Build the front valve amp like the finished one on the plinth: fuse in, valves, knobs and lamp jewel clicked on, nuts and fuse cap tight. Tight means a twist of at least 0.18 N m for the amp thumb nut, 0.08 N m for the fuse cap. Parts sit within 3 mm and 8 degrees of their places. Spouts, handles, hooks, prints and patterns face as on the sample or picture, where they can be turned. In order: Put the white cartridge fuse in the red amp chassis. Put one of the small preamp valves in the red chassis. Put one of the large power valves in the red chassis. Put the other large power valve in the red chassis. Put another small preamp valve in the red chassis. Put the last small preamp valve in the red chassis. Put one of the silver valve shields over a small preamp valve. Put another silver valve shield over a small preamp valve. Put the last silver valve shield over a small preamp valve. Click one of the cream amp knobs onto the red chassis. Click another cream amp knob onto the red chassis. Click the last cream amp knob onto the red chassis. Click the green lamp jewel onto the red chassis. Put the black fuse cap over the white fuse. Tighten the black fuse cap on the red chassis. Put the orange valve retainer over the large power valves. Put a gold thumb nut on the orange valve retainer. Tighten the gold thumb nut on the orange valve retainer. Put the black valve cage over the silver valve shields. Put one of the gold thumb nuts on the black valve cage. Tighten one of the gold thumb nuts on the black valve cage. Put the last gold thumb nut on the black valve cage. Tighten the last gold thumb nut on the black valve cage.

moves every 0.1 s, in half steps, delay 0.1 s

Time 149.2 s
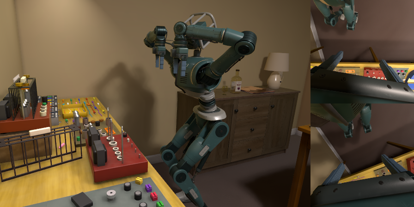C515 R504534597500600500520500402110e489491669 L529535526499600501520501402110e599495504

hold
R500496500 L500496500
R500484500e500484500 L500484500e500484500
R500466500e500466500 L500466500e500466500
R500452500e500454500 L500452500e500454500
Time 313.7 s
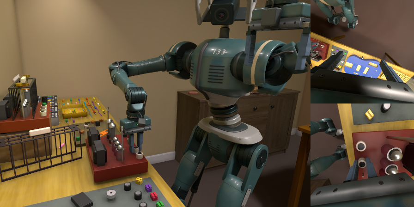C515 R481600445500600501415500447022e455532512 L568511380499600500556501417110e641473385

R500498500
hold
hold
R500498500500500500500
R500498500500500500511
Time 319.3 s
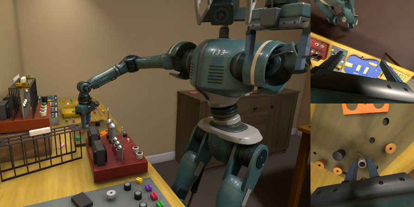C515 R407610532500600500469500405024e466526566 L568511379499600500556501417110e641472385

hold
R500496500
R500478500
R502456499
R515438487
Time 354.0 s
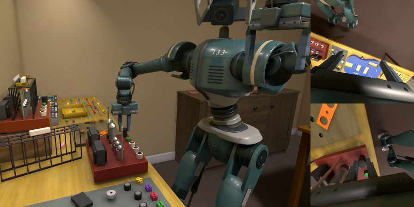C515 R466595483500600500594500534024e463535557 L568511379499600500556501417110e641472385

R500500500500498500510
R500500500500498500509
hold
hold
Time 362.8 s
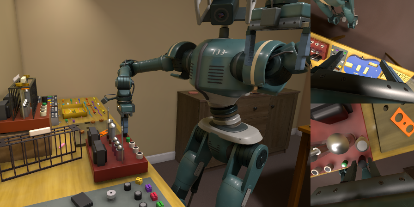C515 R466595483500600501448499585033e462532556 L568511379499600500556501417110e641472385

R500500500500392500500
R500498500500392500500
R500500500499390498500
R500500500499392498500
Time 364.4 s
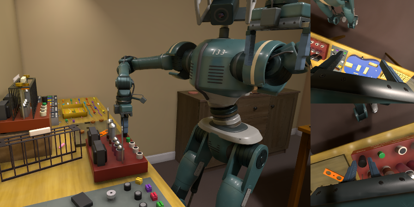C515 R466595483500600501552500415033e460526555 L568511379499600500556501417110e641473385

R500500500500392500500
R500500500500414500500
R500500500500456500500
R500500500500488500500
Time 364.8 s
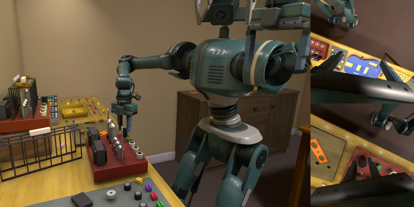C515 R466595483500600500590500457033e460526555 L568511379499600500556501417110e641472385

hold
R500500500500500500467
hold
hold
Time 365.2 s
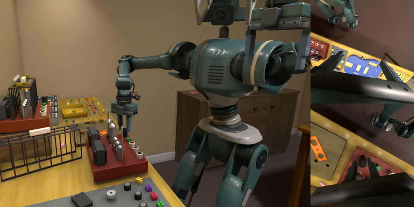C515 R466595483500600500591500458025e460526555 L568511379499600500556501417110e641472385

hold
R500500500500524500500
R500500500500564500500
R500500500500596500500e500500500
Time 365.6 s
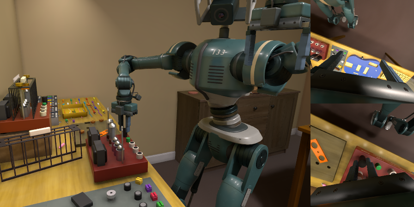C515 R466595483500600500580500440024e460527555 L568511379499600500556501417110e641472385

R500500500500606500500
R500500500500608500500
R498500501500608500500
R498500501500608500500
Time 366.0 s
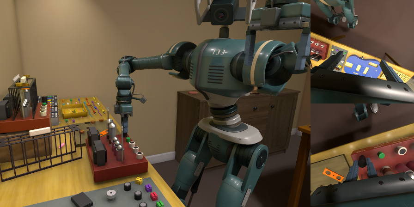C515 R466595483500600500516500401024e461527556 L568511379499600500556501417110e641472385

R498500501500608500500
R498500501500608500500e501500502
R500500500500606500500
R500500500500608500500
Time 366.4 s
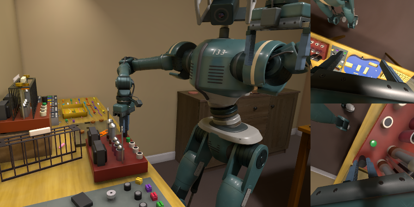C515 R466595483500600500443500418024e461528556 L568511379499600500556501417110e641472385

R500500500500608500500
R500500500500608500500
R500500500500608500500
R501500502500608500500e500498500
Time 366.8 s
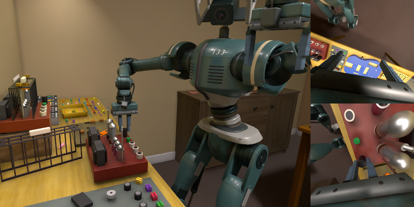C515 R466595483500600500402500482024e461530556 L568511379499600500556501417110e641472385

R501500502500608500500
R501500502499606498500
R500500500499608498500
R500500500500584500500
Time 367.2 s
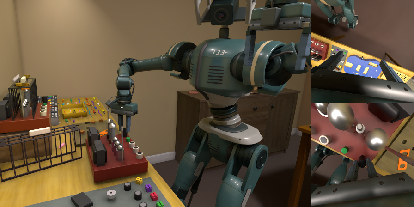C515 R466595483500600500417500556024e462531556 L568511379499600500556501417110e641473385

R500500500500542500500
R500500500499514498500
hold
hold
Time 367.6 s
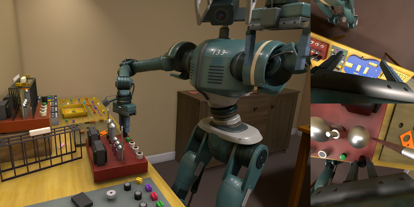C515 R466595483500600500429500570024e462531556 L568511379499600500556501417110e641473385

R500500500500502500510
hold
hold
hold
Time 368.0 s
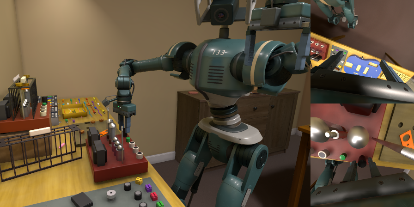C515 R466595483500600500429500571034e462531556 L568511379499600500556501417110e641473385

R500490500
R499474502
R491464511500496500511
R477466523500492500500
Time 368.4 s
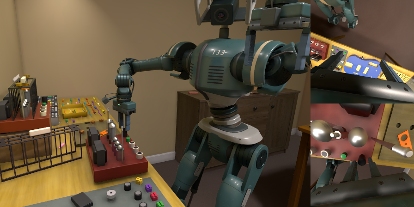C515 R465591483500600500429500570036e462530558 L568511379499600500556501417110e641473385

R459480540500488500500
R442498558500484500500
R432514569500482500500
R427524572500480500500
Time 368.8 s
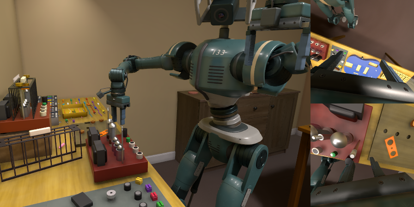C515 R454590494500600500422500562045e467526567 L568511379499600500556501417110e641473385

R428534570500480500500
R432542567500482500500
R440548560501484502500
R451550549501486502500
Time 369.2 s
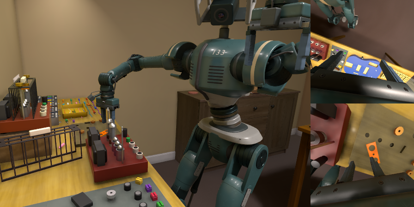C515 R440598508501600500414501551045e472526573 L568511379499600500556501417110e641473385

R466548534500490500500
R481544520500494500500
R491532507
R496518501
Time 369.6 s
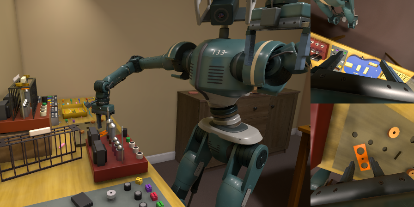C515 R435607514501600500412500547045e472527573 L568511379499600500556501417110e641473385

R500506500
R502502499
R502502499
R500502500e498492499
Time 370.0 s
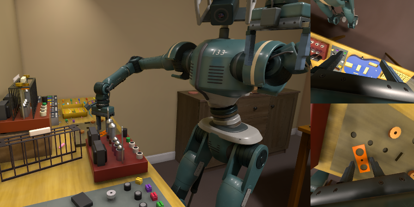C515 R435608514500600500412500547045e472528573 L568511379499600500556501417110e641473385

hold
hold
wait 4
R500510500500498500500
R502520499500498500460
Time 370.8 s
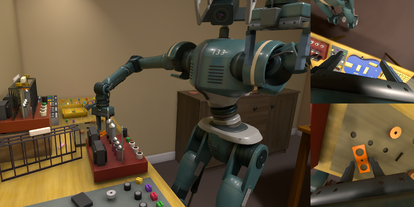C515 R435608514500600500412500547045e471527573 L568511379499600500556501417110e641472385

R502518499500500500460
R500506500500500500460
R500500500500500500464
R500496500
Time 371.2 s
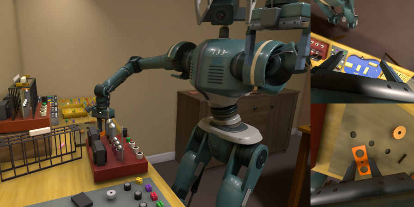C515 R435611514501600500411500546035e471528572 L568511379499600500556501417110e641472385

R500478500
R498452501
R501422498500498500500
R502398493500496500500
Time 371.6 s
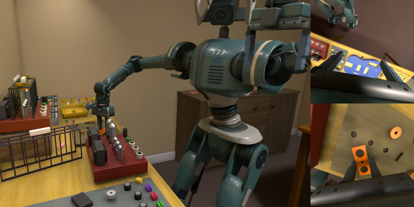C515 R435604513500600500411500546035e472525574 L568511379499600500556501417110e641472385

R508390483500490500500
R511390472500484500500
R517396458502478499500
R520402447502472499500
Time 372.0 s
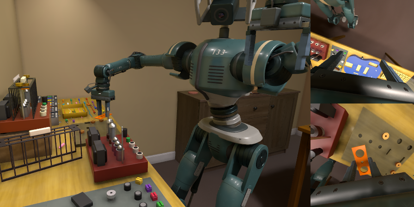C515 R437581509500600500408500539035e471521574 L568511379499600500556501417110e641472385

R526414437502466499500
R528426430500462500500
R531442425499462498500e461486442
R531456425499462498500
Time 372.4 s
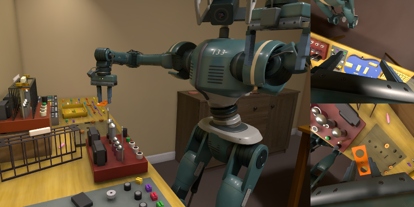C515 R442564495500600500401500514035e464519563 L568511379499600500556501417110e641472385

R529470425500462500500
R531484425500460500500
R531500425500460500500
R529516427500462500500
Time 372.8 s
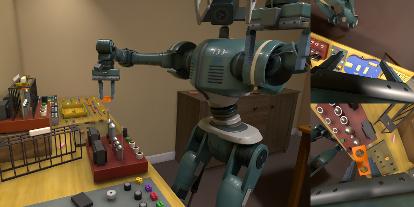C515 R449558480500600501401500486035e457519549 L568511379499600500556501417110e641472385

R525536435498466501500
R520552447498472499500
R512556470500484500500
R506548486500492500500
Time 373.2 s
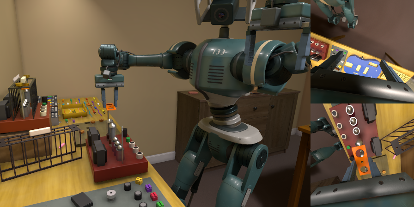C515 R454566467501600501407501464035e455523540 L568511379499600500556501417110e641472385

R503530495
R499512498
R500504500
hold
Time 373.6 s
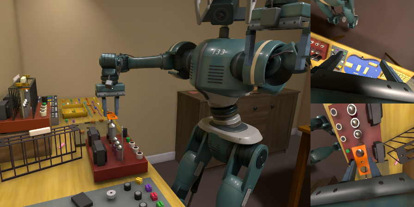C515 R454572466500600501408500462035e455525539 L568511379499600500556501417110e641472385

hold
hold
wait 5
R500510500
R500518500
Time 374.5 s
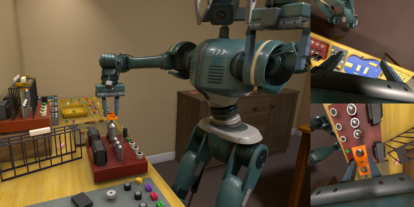C515 R454573466500600501408500462035e455525540 L568511379499600500556501417110e641472385

R501522502
R500520500
R500518500
R500516500
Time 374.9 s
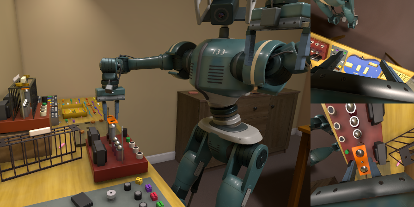C515 R454577466500600501408501462035e455527540 L568511379499600500556501417110e641472385

R500510500
hold
hold
R500500500500500500510
hold
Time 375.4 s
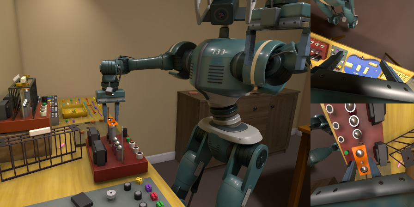C515 R454578466500600501408501462035e455527540 L568511379499600500556501417110e641472385

hold
hold
R499490502
R499470504500498500500
